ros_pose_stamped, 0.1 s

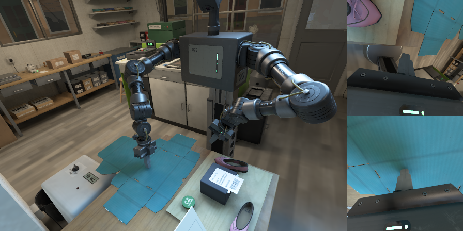R 613 -13 837, 15 16 -98, -98 -13 -18, 0. L 312 168 885, 7 -46 -88, 12 -88 47, 0. Base. Camera 959 545 1500, -61 -60 -52, -67 74 -8
right_pose: {position: {x: 0.6134, y: -0.0135, z: 0.8370}, orientation: {x: -0.753, y: 0.649, z: -0.006, w: 0.112}}
right_gripper: {position: 0.0000}
left_pose: {position: {x: 0.3120, y: 0.1682, z: 0.8848}, orientation: {x: 0.968, y: 0.067, z: 0.018, w: 0.241}}
left_gripper: {position: 0.0000}
base: {forward: 0.0000, left: 0.0000, turn_left: 0.000}

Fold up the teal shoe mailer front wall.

right_pose: {position: {x: 0.5925, y: -0.0207, z: 0.8348}, orientation: {x: -0.752, y: 0.649, z: -0.001, w: 0.113}}
left_pose: {position: {x: 0.3120, y: 0.1682, z: 0.8847}, orientation: {x: 0.968, y: 0.067, z: 0.018, w: 0.241}}
